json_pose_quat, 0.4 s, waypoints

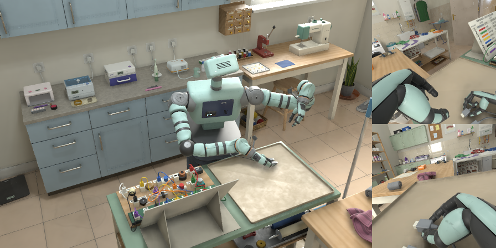R 483 228 25, -8 84 -54, 100 10 1, 6, tips 13 26 103, 13 53 105, 5 36 56. L 430 333 243, 0 -51 -86, -100 0 0, 16, tips 13 -19 105, 12 -59 105, 5 -36 62. Base. Camera 1960 -446 1320, -83 11 -55, 15 99 -2
{"right": {"position": [0.483, 0.228, 0.025], "rotation": [0.354, -0.588, -0.651, -0.324], "gripper": 0.006, "thumb": [0.013, 0.026, 0.103], "index": [0.013, 0.053, 0.105], "middle": [0.005, 0.036, 0.056]}, "left": {"position": [0.430, 0.333, 0.243], "rotation": [0.185, 0.683, -0.682, 0.187], "gripper": 0.016, "thumb": [0.013, -0.019, 0.105], "index": [0.012, -0.059, 0.105], "middle": [0.005, -0.036, 0.062]}, "base": [0.000, 0.000, 0.000]}

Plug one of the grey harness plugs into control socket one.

{"right": {"position": [0.483, 0.228, 0.044], "rotation": [0.357, -0.589, -0.651, -0.318], "gripper": 0.000, "thumb": [0.014, 0.030, 0.103], "index": [0.014, 0.049, 0.104], "middle": [0.005, 0.037, 0.055]}, "left": {"rotation": [0.183, 0.683, -0.682, 0.186], "gripper": 0.017, "thumb": [0.012, -0.020, 0.105], "index": [0.012, -0.059, 0.106], "middle": [0.005, -0.037, 0.061]}, "base": [0.000, 0.001, 0.000]}
